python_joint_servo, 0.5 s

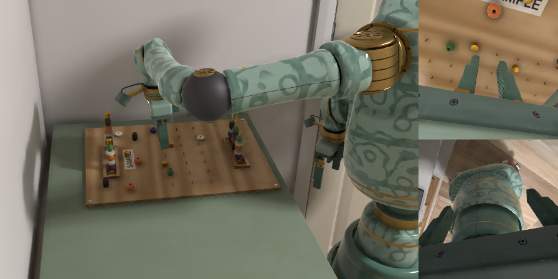R joints -7 4 -41 118 40 -130 86, 228 -60 715, 0 0 -100, 0 -100 0, 110. L joints 87 57 -88 92 120 -100 113, 497 330 906, -7 -7 -100, 73 -68 0, 28. Torso joints 312. Base. Camera -252 1215 1583, 49 -71 -50, -81 -59 3
right.servo_j([-0.129, 0.071, -0.720, 2.060, 0.695, -2.275, 1.508])
right.gripper.move(0.110)
left.servo_j([1.518, 0.994, -1.543, 1.610, 2.093, -1.749, 1.969])
left.gripper.move(0.028)
torso.move(0.312)
base.move(0.000, 0.000, 0.000)

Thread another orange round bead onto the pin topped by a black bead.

left.servo_j([1.478, 0.963, -1.516, 1.420, 1.977, -1.702, 1.799])
